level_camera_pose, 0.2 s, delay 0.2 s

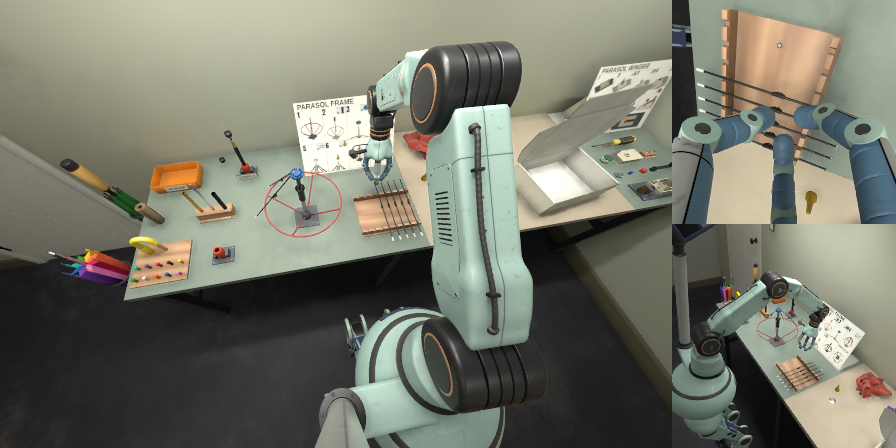R 141 622 501, 6 95 -30, 15 29 95, 18, tips 0 -17 147, 15 9 147, -15 8 146. Base. Camera 774, 0 89 46, 100 0 0
R535655375506595470515529595018t500500500i500500500m500500500 B500500500

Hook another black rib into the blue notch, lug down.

R542663372504598478458521588019
